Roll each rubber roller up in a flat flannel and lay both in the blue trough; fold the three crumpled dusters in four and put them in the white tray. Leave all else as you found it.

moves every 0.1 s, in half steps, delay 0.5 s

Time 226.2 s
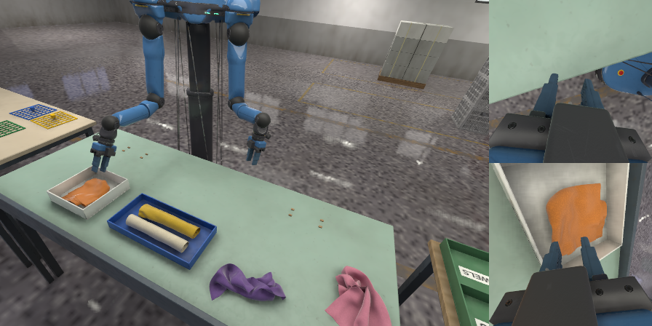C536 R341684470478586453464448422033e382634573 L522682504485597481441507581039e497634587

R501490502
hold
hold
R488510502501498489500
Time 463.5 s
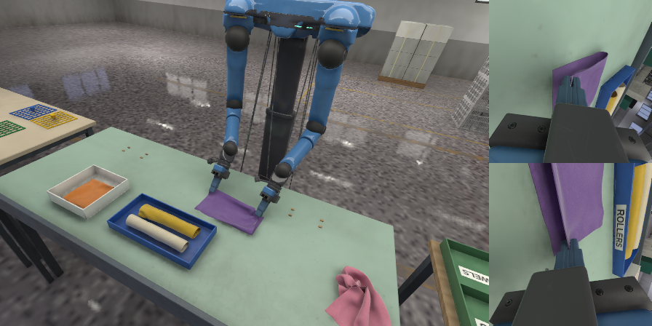C536 R475703465468570436468428438002e494632577 L530702431455570444456428446003e601633524

R501498504 L501498504
R502498506 L501498504
R505496509 L504496507
R506496513 L506496513
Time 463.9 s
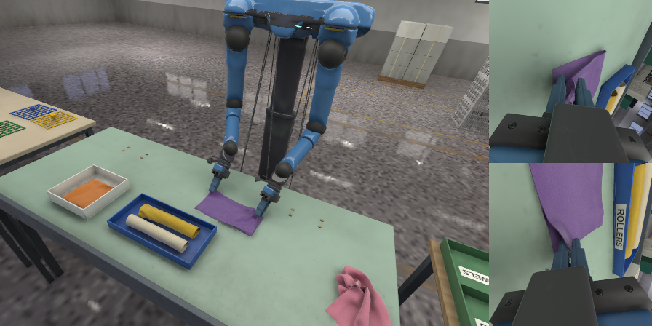C536 R475702466468570436469428438012e494632577 L530702431455570444456429446018e602633524

R508496518 L509496520
R509494522 L512494523
R510494524 L511494522
R509490522500500500503 L509490520500498500503
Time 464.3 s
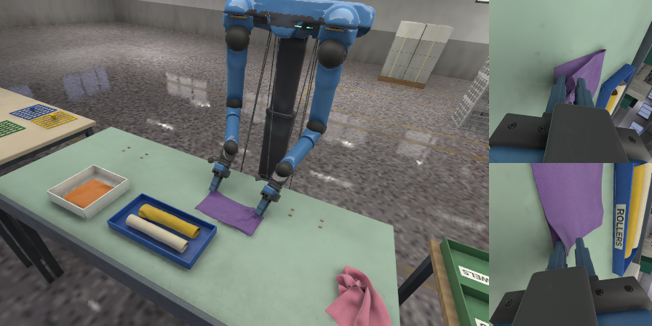C536 R475702466468570436469428438018e494632578 L531702432455570444456429446018e602633525

R509478516502500499500 L508478518502500499500
R507466515506500498507 L507466515503500497507
R506456511507500496500 L506458511506500494500
R502454508509500495511 L502452508508500493504
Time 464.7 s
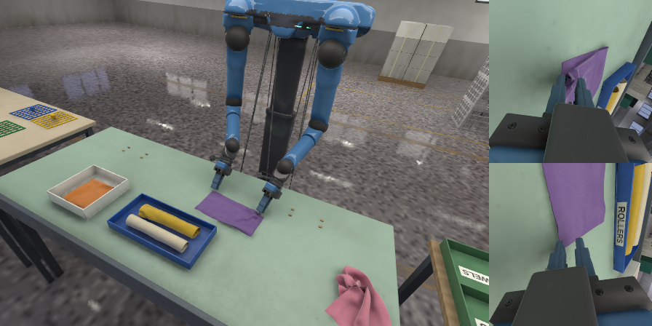C536 R477701471468570436469428438018e493631582 L533701437455570444456429446018e605632528

R503458501513498496500 L499458504508502491500
R501464496516492499505 L496466501506506487505
R498468486517486501500 L492468501504510486500
R498470482520482502505 L487470500503512482505
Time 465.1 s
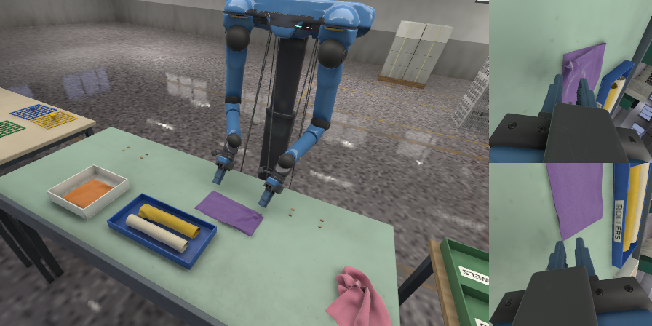C536 R479695474468572438468430436022e492629587 L534695440457572446455430444025e609630531

R499472477522478503500 L485472499501516479500
R496472476525474505505 L485472499501520479505
R496474474524472503500 L483474499501522479500
R498476473522470503504 L481476500501522479503
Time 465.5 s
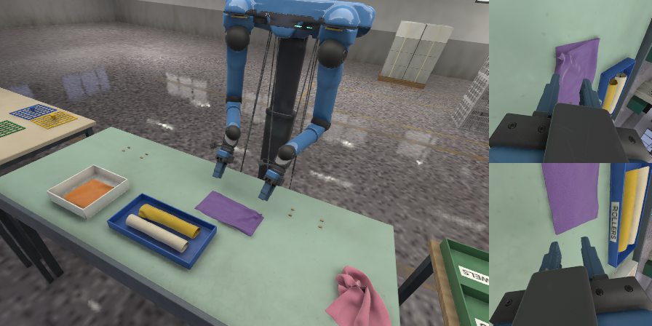C536 R479686475472578444469438428034e493629587 L534686441461578451448437442034e609630531

R498478475520472504500 L484480501502520480500
R497480478520474502500 L485482501501520483503
R498484480515478501500 L487484500501516485500
R497486484511482501500 L490486501501512489500
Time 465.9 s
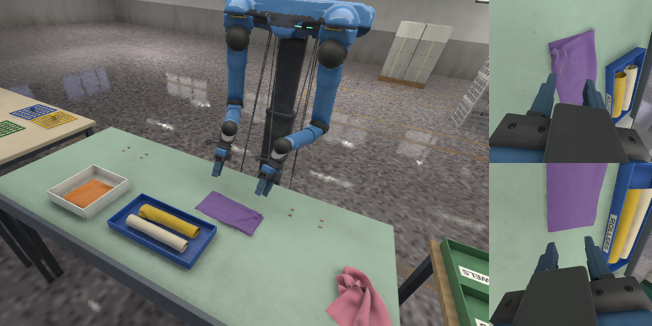C536 R479681470478586453483449416044e495632578 L531680441467583456434446448044e606632526

R499492492506490500500 L494492500500508494500
R500498500502498499503
hold
R500498500
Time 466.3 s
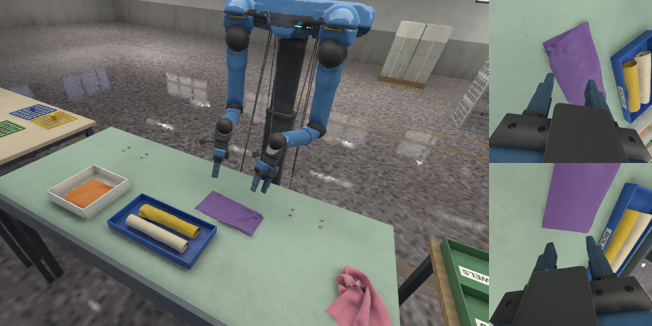C536 R478675464486592464505465407048e495634565 L527675442474588462418459461050e601634520

hold
hold
R500500500
hold
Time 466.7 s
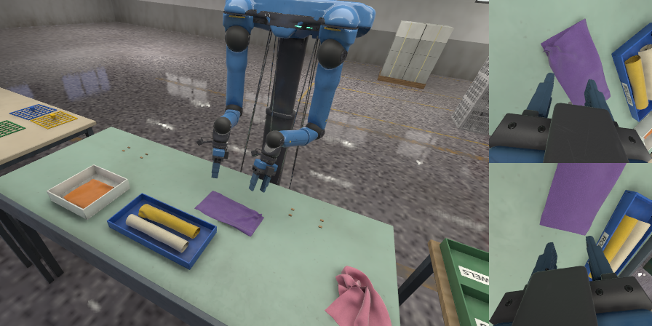C536 R478674463489594467511469406048e494634560 L526674441476590463414462465050e598634517

hold
B500497500
B500487500
B500474500
